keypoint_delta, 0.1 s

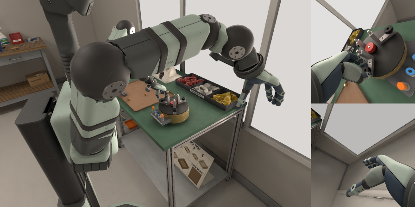R 247 304 445, 0 100 0, 97 0 23, 81, tips 13 -10 103, 18 89 104, 3 89 105, -11 90 102. L -8 654 1058, 0 100 0, -97 0 -23, 15, tips 14 -25 104, 19 -52 105, 6 -54 105, -8 -35 47. Base. Camera 762, -4 54 84, 100 7 0

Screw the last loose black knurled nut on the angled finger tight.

R500500500501501500501501500 L500500503513500504484500496t496482494i499509497m499510496r500499500 B500500500
